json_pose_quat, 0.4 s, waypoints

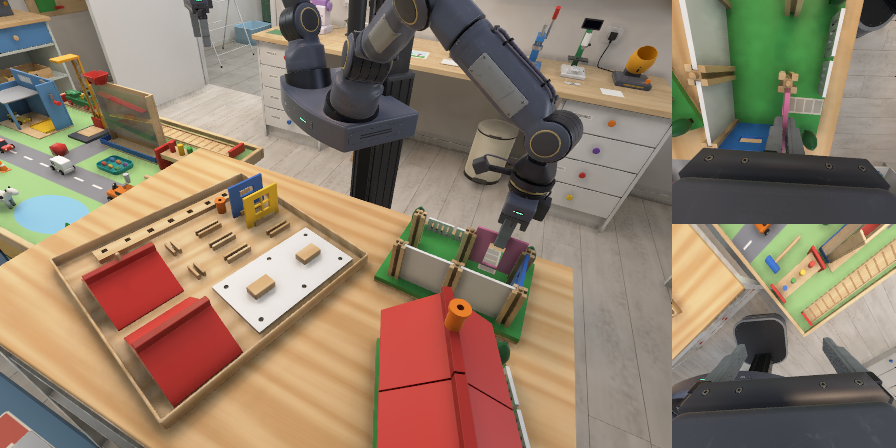R 373 -242 1050, 0 0 -100, 0 -100 0, 110. L 61 726 877, 1 -2 -100, -86 -51 0, 5. Base. Camera 620 1011 1345, -40 -65 -65, -87 49 4
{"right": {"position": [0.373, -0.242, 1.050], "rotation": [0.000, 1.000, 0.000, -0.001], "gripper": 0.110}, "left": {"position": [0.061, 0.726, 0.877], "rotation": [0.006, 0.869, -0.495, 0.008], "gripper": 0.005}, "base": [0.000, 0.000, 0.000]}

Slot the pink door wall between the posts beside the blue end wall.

{"left": {"position": [0.061, 0.726, 0.856], "rotation": [0.005, 0.869, -0.495, 0.008], "gripper": 0.000}}
